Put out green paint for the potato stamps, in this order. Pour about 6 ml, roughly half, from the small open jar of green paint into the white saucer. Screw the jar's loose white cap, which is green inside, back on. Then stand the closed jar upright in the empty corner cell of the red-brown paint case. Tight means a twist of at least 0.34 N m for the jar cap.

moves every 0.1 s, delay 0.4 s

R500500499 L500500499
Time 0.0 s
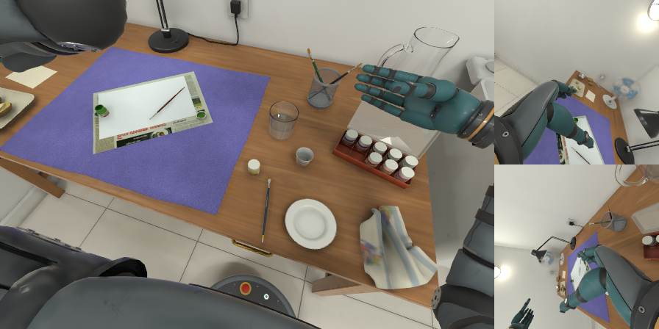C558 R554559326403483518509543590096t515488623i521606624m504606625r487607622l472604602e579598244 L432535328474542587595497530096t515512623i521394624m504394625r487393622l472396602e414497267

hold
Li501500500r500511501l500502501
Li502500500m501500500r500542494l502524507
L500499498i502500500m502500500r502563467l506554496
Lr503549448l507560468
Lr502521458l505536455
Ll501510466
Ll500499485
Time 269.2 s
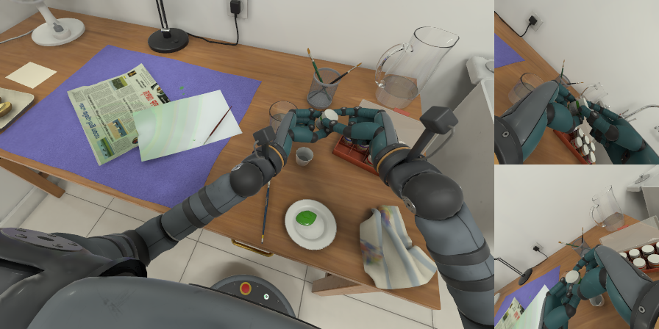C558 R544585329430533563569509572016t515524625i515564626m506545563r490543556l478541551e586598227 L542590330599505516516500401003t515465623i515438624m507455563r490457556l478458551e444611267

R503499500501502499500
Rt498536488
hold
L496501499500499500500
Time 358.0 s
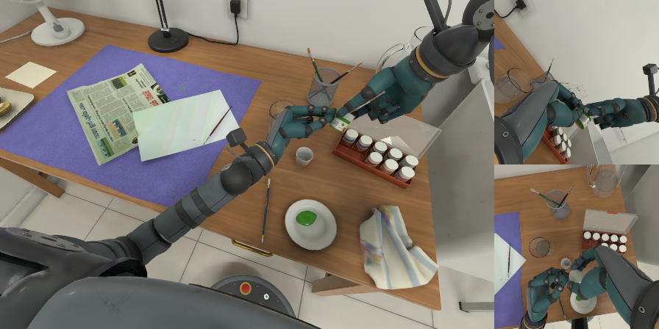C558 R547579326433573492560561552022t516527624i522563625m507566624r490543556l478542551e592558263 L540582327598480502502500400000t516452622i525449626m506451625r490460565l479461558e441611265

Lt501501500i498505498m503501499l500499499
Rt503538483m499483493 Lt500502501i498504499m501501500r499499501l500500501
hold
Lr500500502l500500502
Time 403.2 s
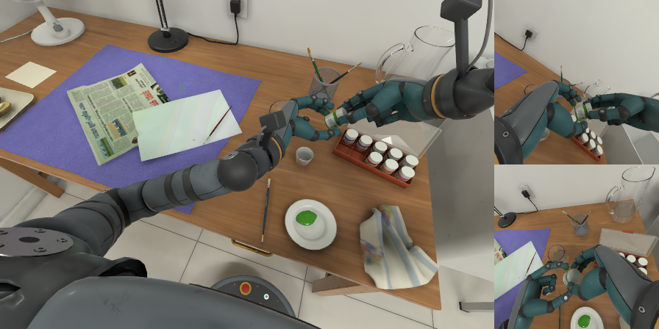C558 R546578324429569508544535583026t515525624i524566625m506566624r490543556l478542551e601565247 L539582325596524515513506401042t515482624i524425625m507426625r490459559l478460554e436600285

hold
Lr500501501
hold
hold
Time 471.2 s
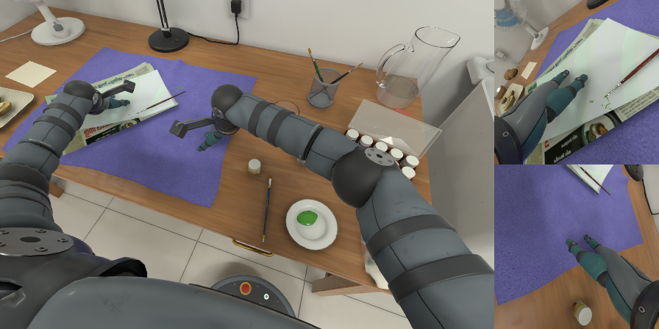C559 R485624337517594470461534585049t569588587i535646593m505657598r477648593l451624582e538563287 L395634379497600498548499412049t569412587i534353592m506342597r477352593l451376582e409576291

R511502494497502499500m500499501 L502500497499501499500
R513502493498503499500m499498501 L502500496
R513502492498504498500m498498501 L503501496
R514502492497504498500m498499500 L503501496499501500500m501504505
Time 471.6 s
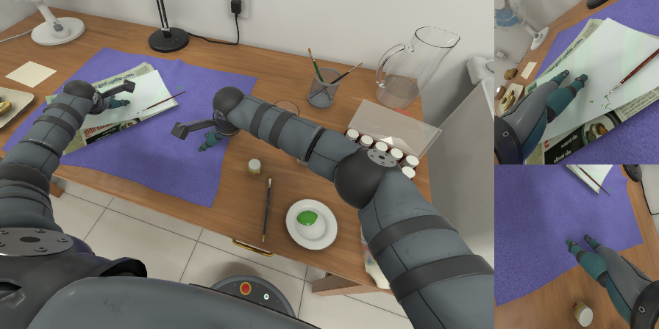C558 R486627332517594471460533585049t569588587i535646593m506658596r477648593l451624582e540566283 L394636373497600498549499413049t569412587i534353592m506343597r477352593l451376582e410579285

R514502492497504499500m497499499 L502501496
R515502492497504499500m496500499 L502500496m501504505
R515502493498504499500m495498501 L502500496499501499500
R513501494498504499500m496497503 L502501496
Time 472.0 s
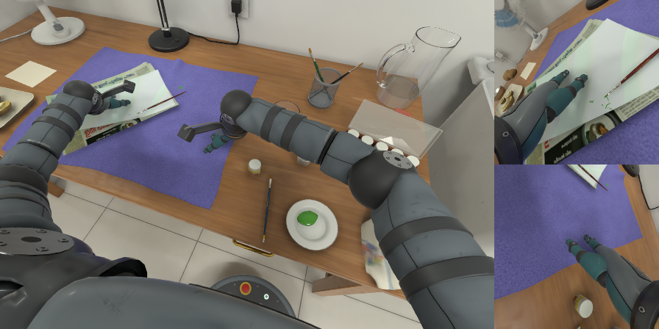C559 R490625335515594470464533587049t569588587i535646593m508658596r477648593l451624582e545564286 L396633378498600498547499412049t569412587i534353592m505343597r477352593l451376582e409576290

R512501494498504499500m496496505
R511501494499503499500m497496507e507497500 L502501497
R510501495499503499500m497494509 L502501497498501500500
R508500496498503499500
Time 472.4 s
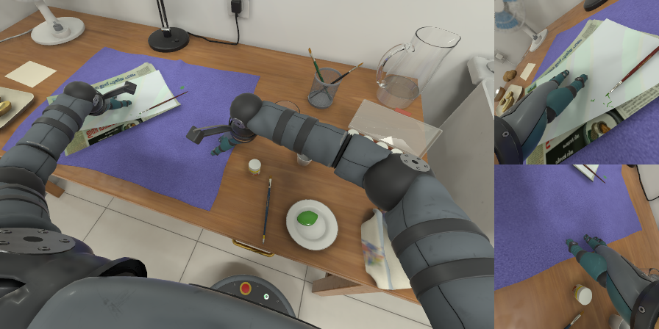C559 R495625332514594469468534588050t569588587i535646593m507660591r477648593l451624582e551565286 L396633378497600498545500411049t569412587i534353592m506343598r477352593l451376582e408576289

R506501497498502499500m497493510 L501501497
Rm497493510 L501501497499500499500
hold
Rm498493509
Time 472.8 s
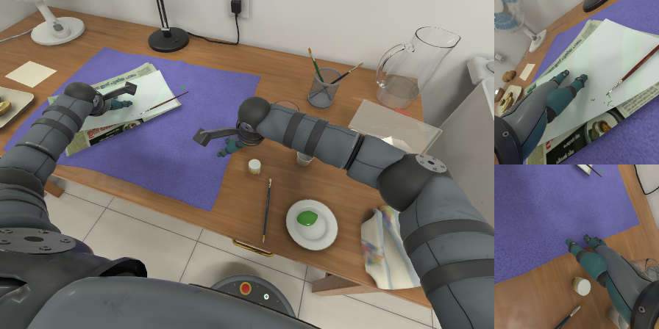C559 R498625331513594468471534589050t569588587i535646593m506660592r477648593l451624582e555565285 L397633377497600498545500410049t569412587i534353592m505343598r477352593l451376582e408576289

R501499498m498493509 Lm501504505
R496491500498499499500m498493510
R488487504498496499500m498493509
R478492508499492500500m499497504
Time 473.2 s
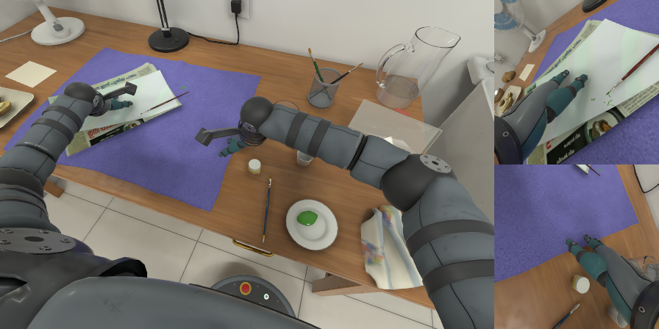C559 R499625331512594468472534590049t569588587i535646593m505659595r477648593l451624582e556565285 L397634377497600498544500410049t569412587i534353592m505343597r477352593l451376582e408576289

R476500509499491500500m501504496 Lm502504505
R485505505m502505494
R495507501m502504495
R500507499
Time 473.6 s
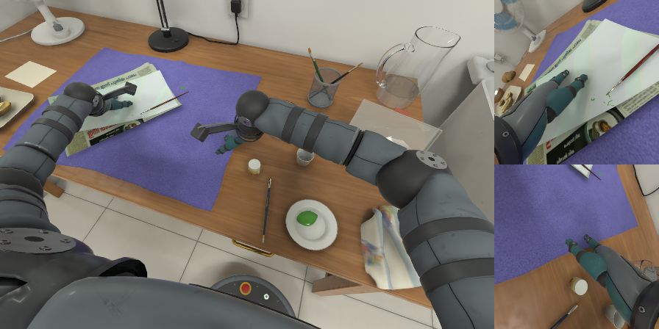C558 R496624327515594468469535588046t569588587i535646593m504652604r477648593l451624582e553565282 L396636371497600498546500411049t569412587i534353592m505343597r477352593l451376582e408578283

R501507498m501501498
R502506498500499500500
R502505498m501499501
R502504498498500499500m501499501
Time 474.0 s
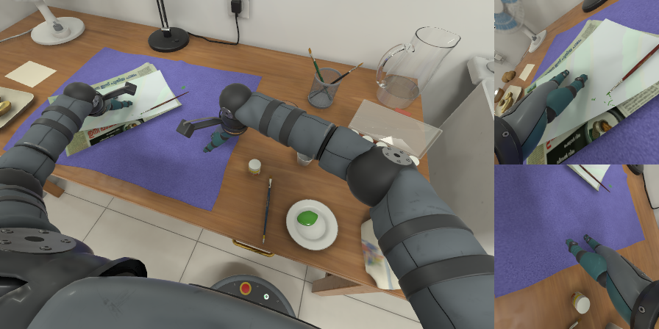C559 R490623335517593468463536585048t569588587i535646593m505656599r477648593l451624582e543563287 L397633377497600498544500410049t569412587i534353592m506343598r477352593l451376582e408576289

L499501498
R502504497m501499501 L496501499m500504505
Rm501499501 L493501499
Rm501498501 L490501499499501500500
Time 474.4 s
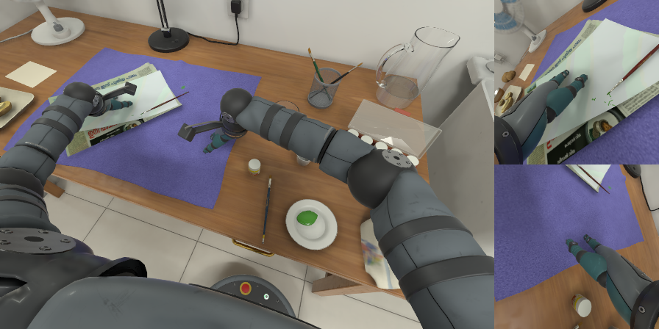C558 R489627331516594471461533586049t569588587i535646593m505658597r477648593l451624582e544566283 L396636371498600498546499411049t569412587i534353592m506343597r477352593l451376582e408579283

Rm501498500 L487501499m498503504
Rm501499499 L486501500498501499500
Rm501499499 L486501500m497503504
Rm501498502 L486501499499500500500m496503504
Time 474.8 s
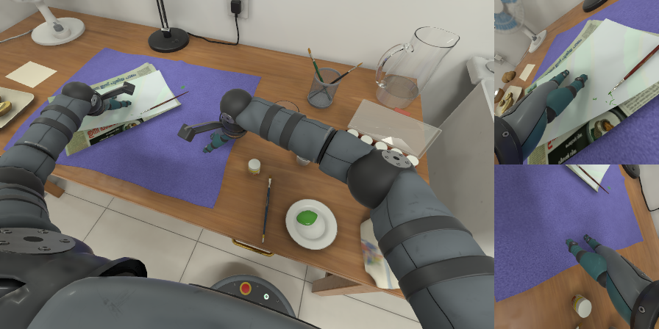C558 R489627331516594471461533586049t569588587i535646593m505657597r477648593l451624582e544566283 L395636372497600498545500411049t569412587i534353592m508344598r477352593l451376582e408578284

Rm501496505 L487501498499500500500
Rm501496507 L489501498m495503504
Rm501495508 L492501498
Lm496503504
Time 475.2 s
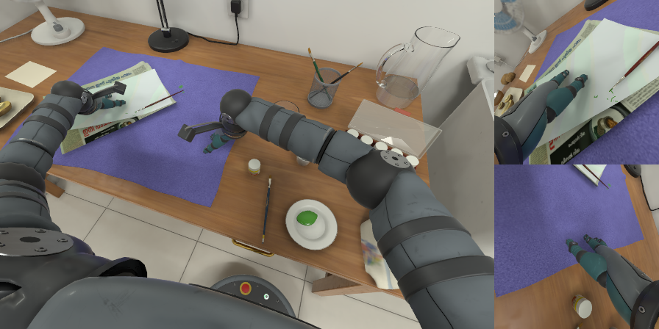C558 R489628331516594470461534586050t569588587i535646593m506659593r477648593l451624582e543566283 L389636373498600498543499410049t569412587i534353592m508343598r477352593l451376582e409577285

Rm501495507
Rm501495507
Rm501495508 Lm497503504
hold
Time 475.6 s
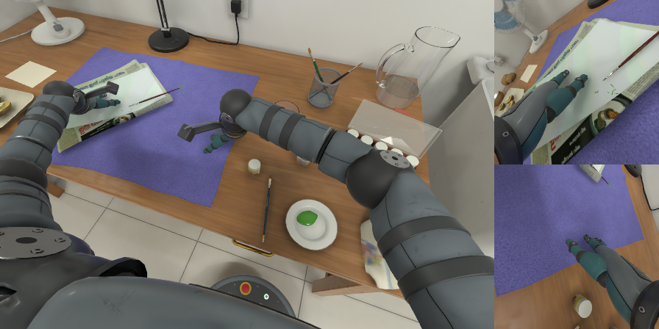C558 R489627330516594470461534586050t569588587i535646593m506659594r477648593l451624582e544566282 L385636373497600498542500409049t569412587i534353592m506343598r477352593l451376582e409577287

Rm501494508
Rm501494508
R503503496 L501501496
R505502495497501499500m501494508 L505501495498500499500m497503503
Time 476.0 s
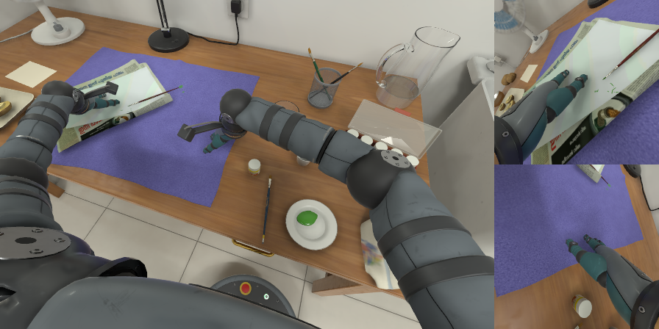C558 R489627331516594471461533586049t569588587i535646593m506659595r477648593l451624582e544566283 L385636373497600498542500409049t569412587i534353592m506343598r477352593l451376582e409577287

R507502494497502499500 L508501495
R509503493497502499500 L511501494499500500500
R510503492497503498500m499494508 L514501492m502503503
R511503492497503498500 L516501492m503503502
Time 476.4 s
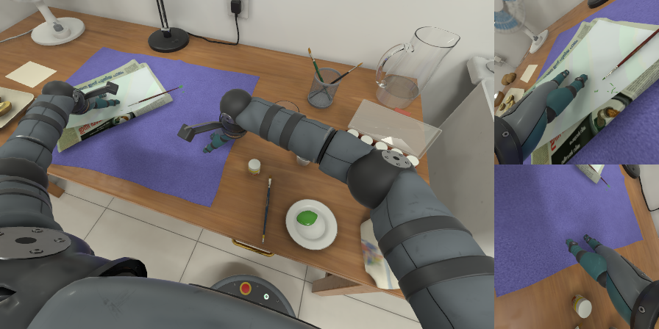C558 R489627331516594471461533586049t569588587i535646593m506658597r477648593l451624582e544566283 L385636373497600499542500409049t569412587i534353592m505343598r477352593l451376582e409577286

R512503492497503499500m497494508 L517502492498501499500m504502501e497499497
R512503492497504499500m497494507 L518502492m505502500
R512503492497504498500m496494507 L518502492m506501499
R512504492497504498500 L518501493m505501499
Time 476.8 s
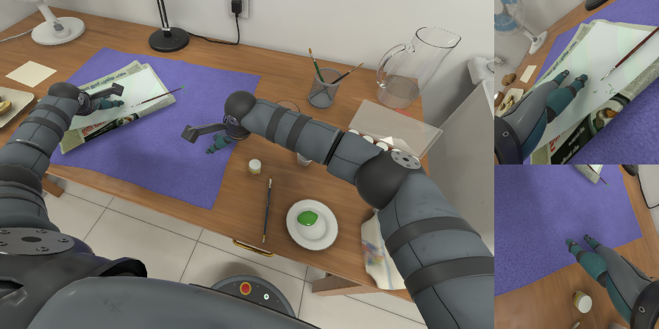C559 R491625334515594470464533587049t569588587i535646593m508657597r477648593l451624582e547564286 L390633378497600499541500409048t569412587i534353592m501344599r477352593l451376582e407575289

R512504492497504498500m496495504 L517500494499501499500
R512505492496504498500m496496503 L517499494
R512504492m496497502 L515499494499501500500m502501503
R511503492497503499500m496496504 L514499494499501500500m501502504
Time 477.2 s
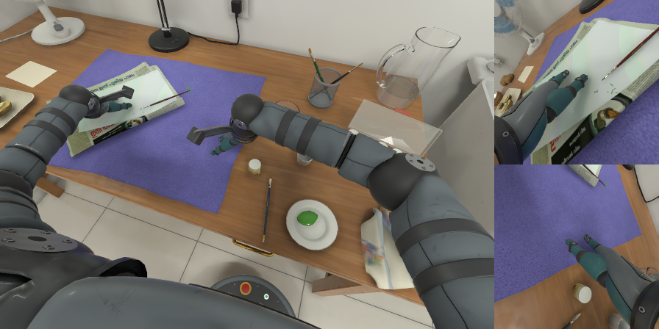C559 R495624332513594470467533589048t569588587i535646593m508655600r477648593l451624582e552565286 L397634376497600498540500408049t569412587i534353592m505343597r477352593l451376582e405575287

R509503493497504499500m496496505 L513500495
R508502494e501497501 L511500496m500503504
R507502496498502499500m497496506 L508500497m500503504
R505503497498502499500 L504500497m500503505
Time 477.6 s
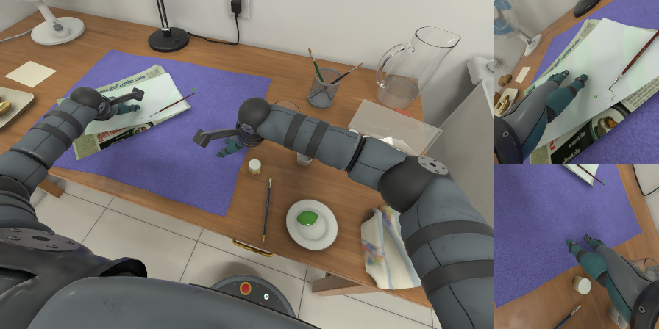C559 R498625330513594469471533590048t569588587i535646593m506657597r477648593l451624582e556566285 L404634373497600498539499408049t569412587i534353592m507342595r477352593l451376582e405575285

Rm498496506
hold
Rm498495506 Lm501504505
R503499497m498495506 L501496499499501500500
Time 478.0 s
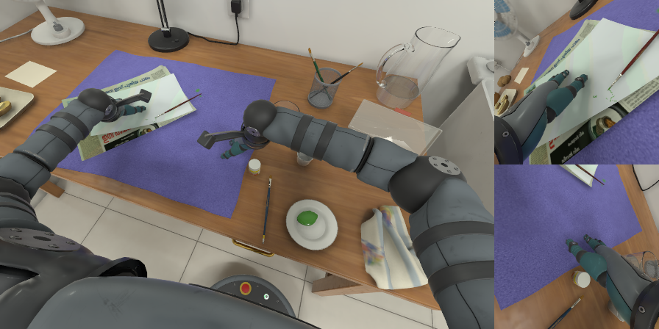C559 R501625328512594469473533590049t569588587i535646593m505657597r477648593l451624582e558565284 L408634372497600498539499408049t569412587i534353592m506342596r477352593l451376582e405576285

R502492495 L501488499
R501479492 L499476499500499499500
R499464490m500499502 L496466499501498499500m500500499
R500458489m502503497 L491469499503494498500m499498497
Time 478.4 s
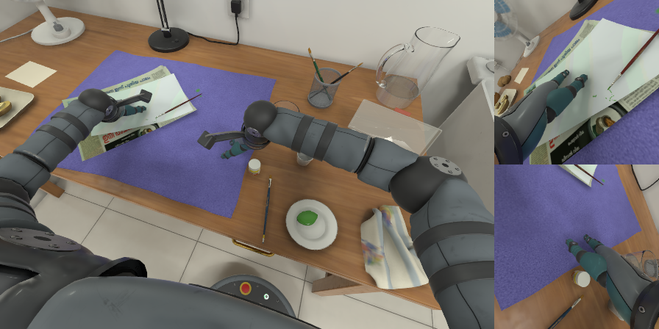C559 R501625329512594469474533591049t569588587i535646593m505657597r477648593l451624582e558565285 L408633372497600498539499408049t569412587i534353592m506342597r477352593l451376582e404576285

R503459488m502504496 L485482499505489497500m499497497
R512466487 L480493500506486497500
R526477485 L478497501506485497500
R537487483m501501498e534493488 L478497501507485496500
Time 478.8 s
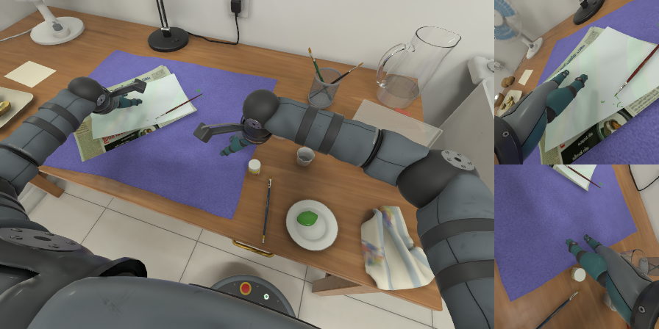C559 R500616325512594467475535590047t569588587i535646593m503653602r477648593l451624582e560561285 L408624372498600498540499408048t569412587i534353593m507346601r477352593l451376582e402571284

R543492483 L479498500507484496500
R543493483 L478498499507484497500
R540494484 L478499500507484497500
R532496487m500503496 L478499500507484497500
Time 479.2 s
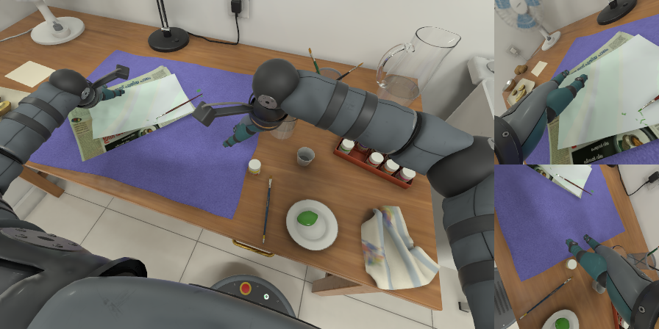C559 R506601320512594467475535590048t569588587i535646593m505656600r477648593l451624582e567555284 L400620373503600506557504418049t569412587i534353593m506343598r477352593l451376582e400570283

R521497492 L479499500507484497500
R511498495 L479498500507484497500
L479498501507485497500e504502505
R501500499 L478498501507485497500
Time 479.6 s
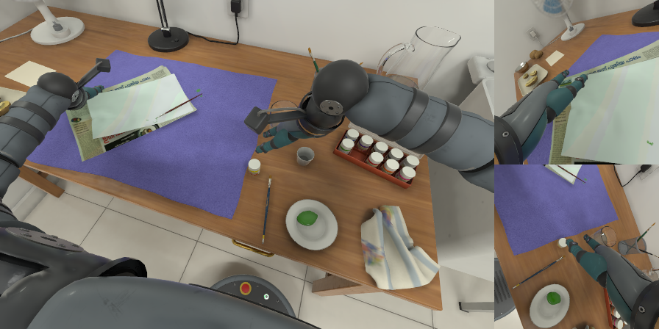C558 R524600308512594467474535590047t569588587i535646593m506654602r477648593l451624582e584555271 L389621368505598518576507436049t569412587i534353593m506343598r477352593l451376582e400573275

L479498500507484497500
L480499500507484496500
L479498501507484496500
L479497501507484497500
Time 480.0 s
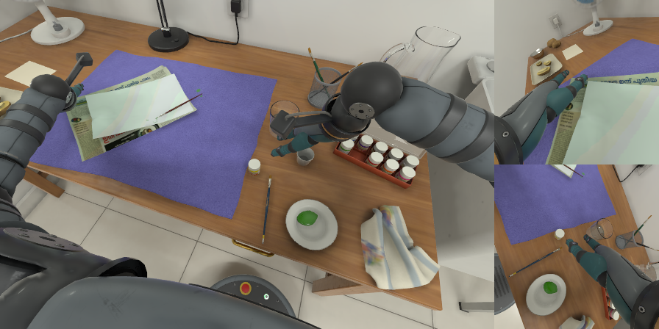C558 R530599306513593467474535590048t569588587i535646593m506655600r477648593l451624582e589555267 L379621370505595529590508457049t569412587i534353593m506343598r477352593l451376582e402575276

L480498500507485497500
L480499500507485497500
L481499500507485497500
L486498500505488498500
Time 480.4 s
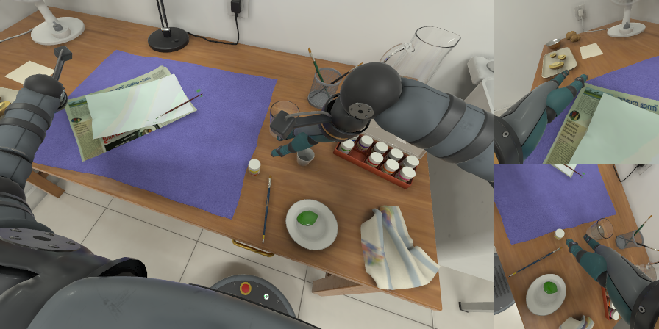C559 R530597311512593466475536590048t569588587i535646593m506655600r477648593l451624582e588553271 L370618378503591540598506480049t569412587i534353593m506343598r477352593l451376582e404574285

L491498499503493499500
L496499498502496500500
hold
hold
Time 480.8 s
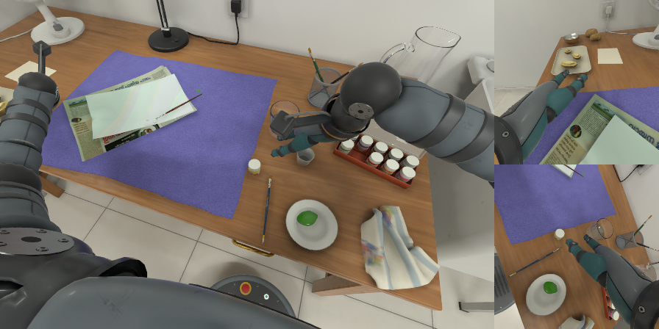C559 R530597311512593466475536590048t569588587i535646593m506655600r477648593l451624582e588553271 L361618379497587550600501504049t569412587i534353593m506343598r477352593l451376582e408575291

hold
hold
R501500499 L501499499
hold
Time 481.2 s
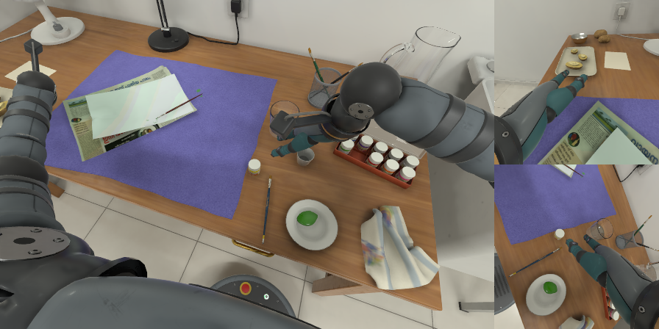C559 R530597311512593466475536590048t569588587i535646593m506655600r477648593l451624582e588553271 L358618379494585552599500511049t569412587i534353593m506343598r477352593l451376582e409574293

hold
L501498498
hold
hold
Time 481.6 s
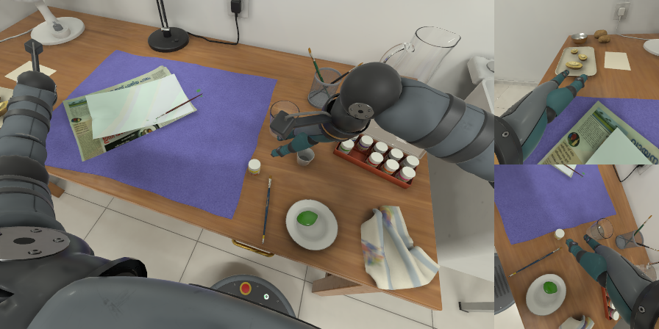C559 R530597311512593466475536590048t569588587i535646593m506655600r477648593l451624582e588553271 L358618380494585552599500511049t569412587i534353593m506343598r477352593l451376582e410574293

Lt501503502i499502503m500501501
Lt506521513i494510512m499520518r501508509l500501501
Lt495554531i487521521m498572526r505546527l504518515
Lt463580535i486529523m499603494r510590511l517559520
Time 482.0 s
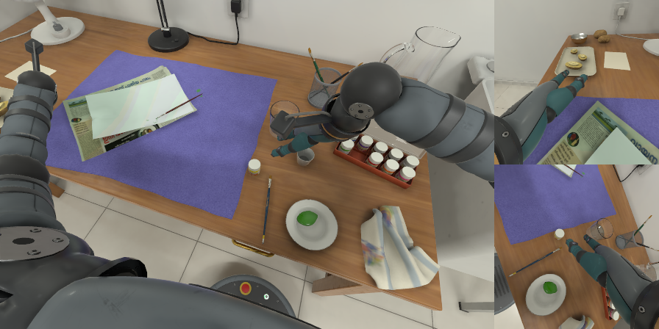C559 R530597311512593466475536590048t569588587i535646593m506655600r477648593l451624582e588553271 L358618380494585552599500511049t569412587i534353593m506343598r477352593l451376582e410574293

Lt444574521i489528517m502583455r511592465l526579490
Lt454546505i496520510m498537455r507554447l520559463
Lt477522496i497510504m501507478r502514463l514522461
Lt492509498i498504502m501501494l504502484
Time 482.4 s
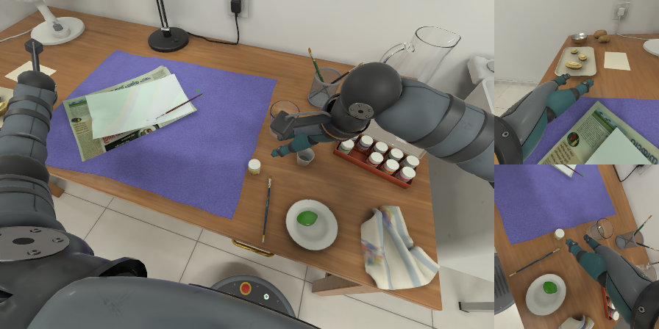C559 R530597311512593466475536590048t569588587i535646593m506655600r477648593l451624582e588553271 L358617380494585552599500511052t573436603i527364605m505374621r479368609l452381588e410574293

Lt497504499m500500497r500500497l501500494
Ll501500498
Lt500497501i500501500m500500499l500500498
L501499498t500492501i500505501l500500499
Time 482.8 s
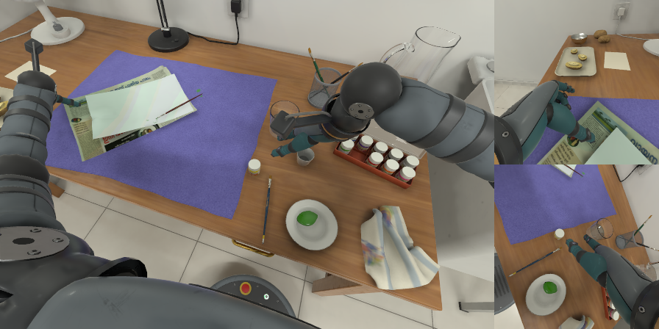C559 R530597311512593466475536590048t569588587i535646593m506655600r477648593l451624582e588553271 L358617380494585552599500511069t518509624i517393623m506457577r490460569l478461566e410574293

L501500498t500488501i500509501
L501501498t500488500i500510500
L501502498t500488500
L501503498t500487500
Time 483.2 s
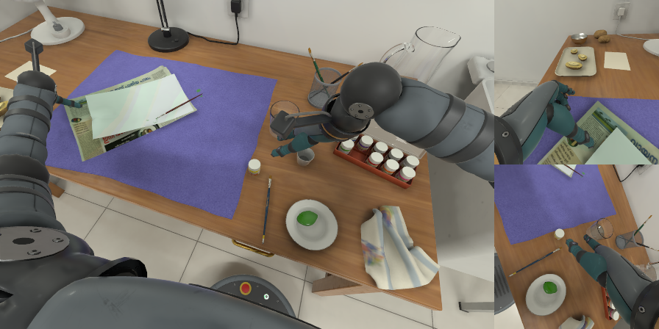C559 R530597311512593466475536590048t569588587i535646593m506655600r477648593l451624582e588553271 L358618380494585552599500511070t515512623i515397625m506457575r490460566l479461561e410574293

L501503498t499486500i499505499
L501503498t499488500i499510500
L502503498t500490500i500511500
L502504498t500491500i500511500
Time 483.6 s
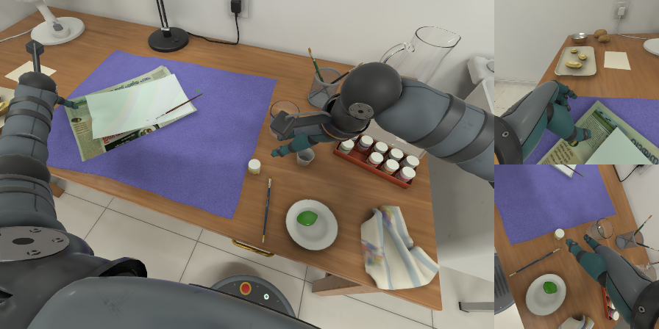C559 R530597311512593466475536590048t569588587i535646593m506655600r477648593l451624582e588553271 L358618380494585552599500511048t516497624i515411626m506457574r490460566l478461560e410574294

L501504497t500492500i500512500
L501503498t500492500i500513500
L501503498t501499499i501505499
L501503498t500501500i500503500
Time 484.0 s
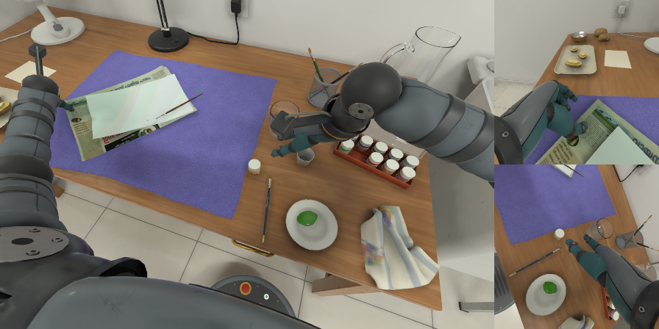C559 R530597311512593466475536590048t569588587i535646593m506655600r477648593l451624582e588553271 L358620380494585552599500511028t515481624i515420626m506457574r490460566l478461560e411574294

L501502498t500497500i500504500
L501502498t500496499i500506499m500500499r500500499l501500499
L501502497t500501500i500502500m500499500
L501502497t500501500i500501500
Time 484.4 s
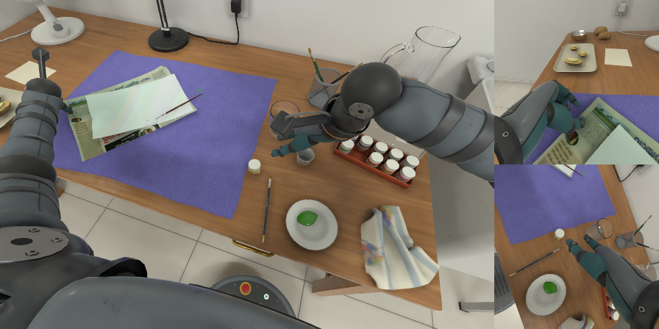C559 R530597311512593466475536590048t569588587i535646593m506655600r477648593l451624582e588553271 L358623380494585552599500511012t515472624i515433626m506457574r490460566l478461560e411575295

L501501498t500495500i500505499m500500499
Lt500498500i500501500m500500501r500500501
Li500498500m500500501
Lm500500501
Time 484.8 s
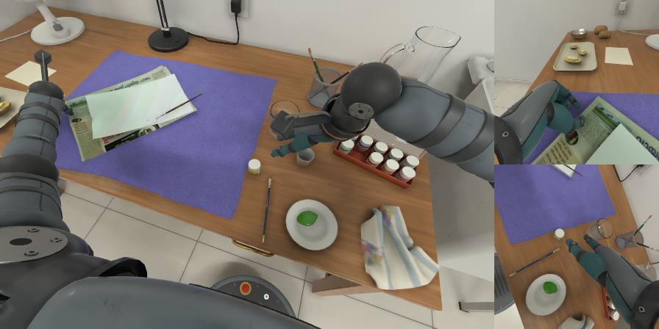C559 R530597311512593466475536590048t569588587i535646593m506655600r477648593l451624582e588553271 L358624380494585552599500511009t515471624i515437625m506457574r490460566l479461559e412575295

hold
hold
hold
hold
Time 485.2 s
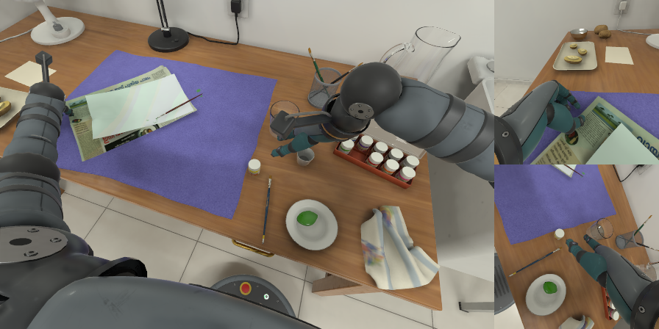C559 R530597311512593466475536590048t569588587i535646593m506655600r477648593l451624582e588553271 L358625380494585552599500511007t515470624i516438625m506456574r490460566l479461559e412575295

hold
hold
hold
hold
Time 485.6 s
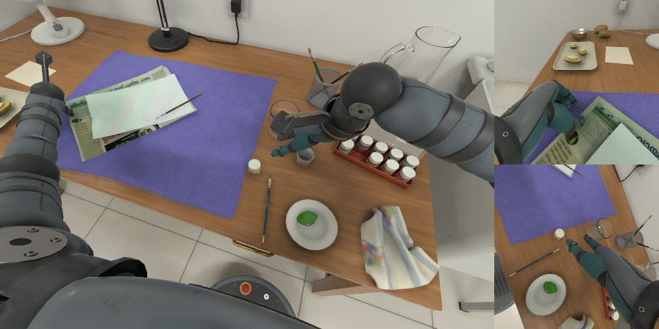C559 R530597311512593466475536590048t569588587i535646593m506655600r477648593l451624582e588553271 L358625380494585552599500511009t515470624i516437625m506456575r490460566l479461559e412575295

hold
hold
hold
hold
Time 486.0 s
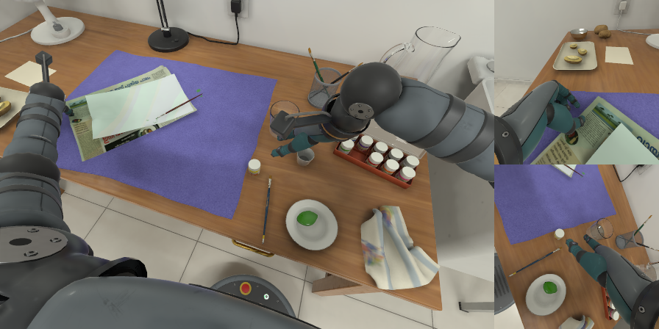C559 R530597311512593466475536590048t569588587i535646593m506655600r477648593l451624582e588553271 L358625380494585552599500511009t515470624i516437625m506456575r490460566l479461559e412575295

L501499498
L502500498
L502502498
L502504497
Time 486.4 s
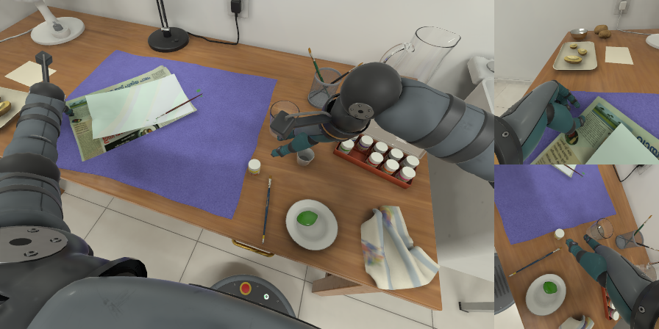C559 R530597311512593466475536590048t569588587i535646593m506655600r477648593l451624582e588553271 L358625380494585552599500511009t515470624i516437625m506456575r490460566l479461559e412575295

L502503497
L502503498
L502502498
L502502498t500497499i500503499m500500499r500500499
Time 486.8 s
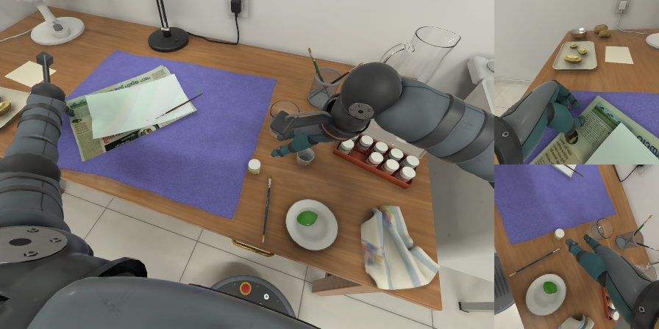C559 R530597311512593466475536590048t569588587i535646593m506655600r477648593l451624582e588553271 L358625380494585552599500511009t515470624i516437625m506456575r490460566l479461559e413575295

Lt500492498i501508498m500500497r500500497l500500498
Lt500490498i501510497m500500498r500500498
Lt499495499i500505499
L502501497t498504501i499494501m500500501r500500501l500500501
